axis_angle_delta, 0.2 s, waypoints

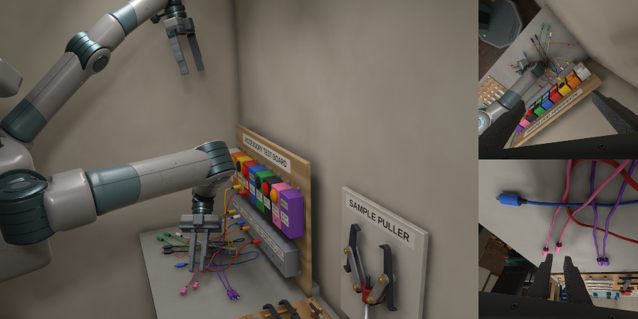R 502 -143 914, -51 -49 -71, 69 -72 0, 22. L 698 88 1486, 13 -19 -97, 82 57 0, 128. Base. Camera -49 -1100 1572, 59 76 -28, 78 -62 -6

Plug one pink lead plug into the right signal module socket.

right position: -0.4 -0.3 -0.6; rotation: 0.18 0.00 -0.98 1.4
left position: 0.0 0.1 0.0
base: 0.0 0.0 0.0
